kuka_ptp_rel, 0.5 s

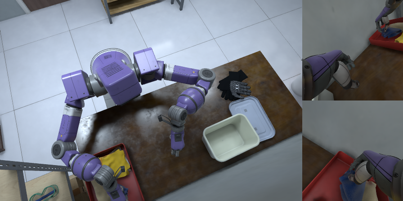R joints 104 36 -54 94 47 -83 44, 654 -139 76, 2 5 -100, 100 5 3, 7, tips 16 39 123, 24 60 125, 6 61 124, -11 43 55. L joints 120 65 -66 127 67 -76 48, 518 185 143, 10 -3 -99, -96 25 -10, 44, tips 15 -17 124, 24 -76 125, 7 -76 125, -10 -40 66. Torso joints 262. Base. Camera 611 31 1200, -33 11 -94, 33 94 0

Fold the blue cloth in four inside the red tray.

R: PTP_REL {A1 -1.20, A2 -2.33, A3 -1.26, A4 -0.51, A5 -2.53, A6 0.68, A7 1.86}
R: GRIP(0.0)
L: GRIP(44.1)
